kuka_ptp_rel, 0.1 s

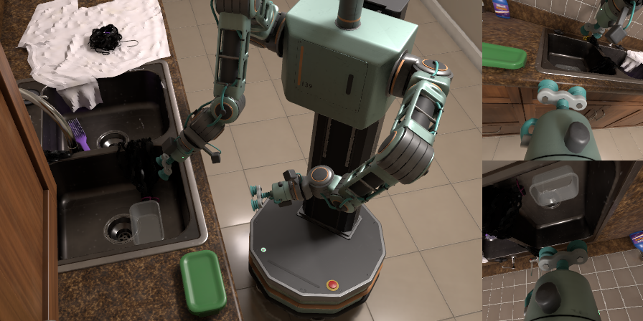R joints 140 -10 14 120 39 3 56, 549 -272 283, 48 -50 -73, 71 70 -1, 40. L joints 107 10 23 124 -54 40 86, 473 -36 231, 53 -79 -30, -83 -56 0, 40. Torso joints 724. Camera 1261 420 1386, -57 -35 -74, -53 85 0

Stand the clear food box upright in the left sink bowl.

END
